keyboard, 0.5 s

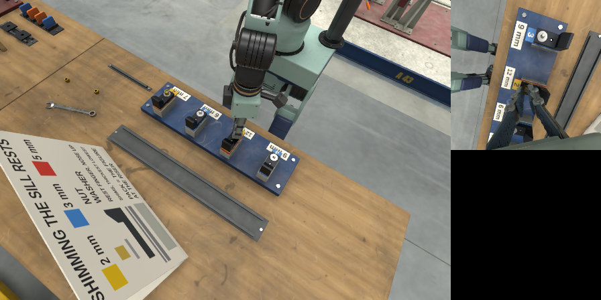R 79 588 376, 0 100 0, -3 0 -100, 12. Base. Camera 689, 7 88 47, 100 -8 0

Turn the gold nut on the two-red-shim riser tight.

> k1 e64 x6
